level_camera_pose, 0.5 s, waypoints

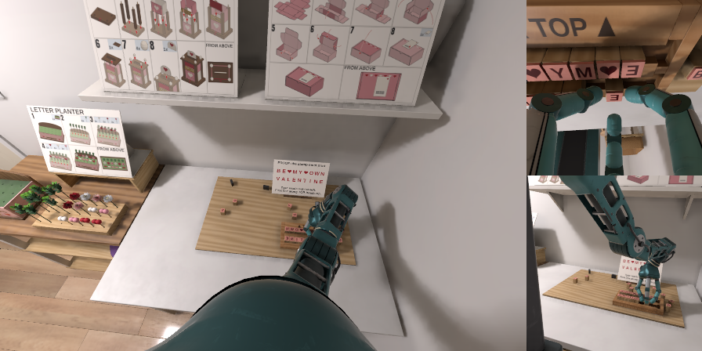R 222 785 311, 2 89 -45, 81 -28 -52, 32, tips 0 -24 152, 20 12 153, -22 13 153. Base. Camera 844, 0 76 64, 100 0 0
R556696328502589455581472448032t500500500i500500500m500500500 B500500500

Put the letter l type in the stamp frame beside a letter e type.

R555690333501594465588482456032
